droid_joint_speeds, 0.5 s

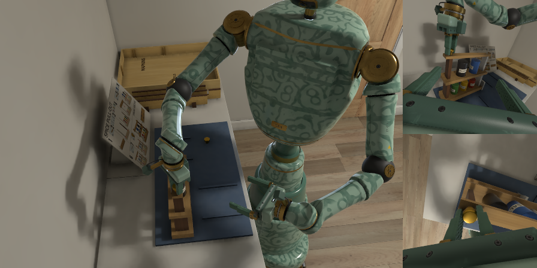R joints 60 21 -55 70 96 -123 -81, 539 -182 309, 0 -1 -100, -35 -94 1, 26. L joints 32 24 -42 76 -78 71 -110, 455 20 330, 0 -99 -11, -100 0 -1, 110. Torso joints 531. Base. Camera 1071 305 1250, -58 -41 -70, -55 84 -3

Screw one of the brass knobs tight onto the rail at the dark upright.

[0.06, 0.03, -0.13, 0.00, 0.06, 0.09, 2.21, 1.00, 0.00, 0.00, 0.00, 0.00, 0.00, 0.00, 0.00, 0.00, 0.000, 0.000, 0.000, 0.000]
